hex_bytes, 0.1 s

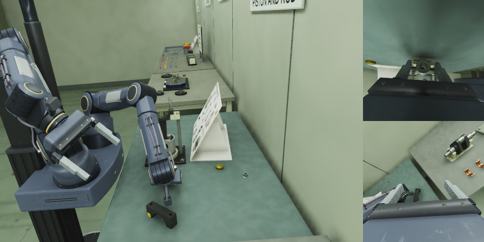R -225 307 567, 74 66 -17, -45 29 -85, 110. L -100 602 874, -1 67 74, -100 0 -1, 62. Base. Camera 631, -3 37 93, 100 8 0

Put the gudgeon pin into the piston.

8008008008008008000007FD8048008097FE7F6CD7800800800
